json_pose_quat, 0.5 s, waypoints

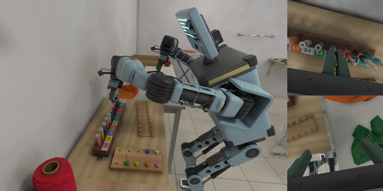R 396 -250 227, 26 0 -97, 0 -100 0, 110. L 653 73 152, 25 2 -97, 0 -100 -2, 5. Base. Camera 429 841 567, 5 -89 -45, -100 -8 4
{"right": {"position": [0.396, -0.250, 0.227], "rotation": [0.000, 0.991, 0.001, 0.132], "gripper": 0.110}, "left": {"position": [0.653, 0.073, 0.152], "rotation": [0.008, -0.992, 0.000, -0.125], "gripper": 0.005}, "base": [0.000, 0.000, 0.000]}

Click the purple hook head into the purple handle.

{"left": {"position": [0.654, 0.075, 0.145], "rotation": [0.007, -0.992, -0.002, -0.127], "gripper": 0.000}}
